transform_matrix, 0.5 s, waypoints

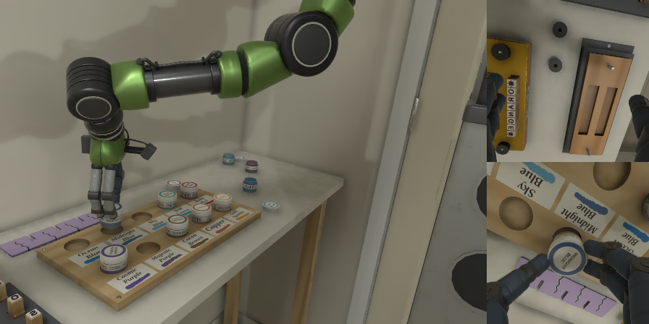R 465 122 67, -1 2 -100, -58 82 2, 33, tips 0 -27 144, 12 24 146, -12 22 146. L 409 640 118, -7 -8 -99, -100 -5 7, 126, tips 0 75 145, 12 -74 147, -12 -74 147. Base. Camera -63 523 378, 49 -81 -31, -84 -54 8
right matrix: -0.816 -0.578 -0.011 0.465 -0.578 0.816 0.016 0.122 0.000 0.019 -1.000 0.067; gripper: 0.033; thumb: 0.000 -0.027 0.144; index: 0.012 0.024 0.146; middle: -0.012 0.022 0.146
left matrix: 0.057 -0.996 -0.068 0.409 -0.995 -0.051 -0.084 0.640 0.080 0.072 -0.994 0.118; gripper: 0.126; thumb: 0.000 0.075 0.145; index: 0.012 -0.074 0.147; middle: -0.012 -0.074 0.147
base: 0.000 0.000 0.000

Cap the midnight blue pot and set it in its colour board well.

right matrix: -0.816 -0.578 -0.032 0.466 -0.577 0.816 -0.015 0.123 0.035 0.006 -0.999 0.053; gripper: 0.018; thumb: 0.000 -0.006 0.137; index: 0.012 0.006 0.140; middle: -0.012 0.004 0.140
left matrix: 0.048 -0.997 -0.068 0.409 -0.996 -0.042 -0.082 0.640 0.079 0.072 -0.994 0.119
base: 0.000 -0.001 0.000
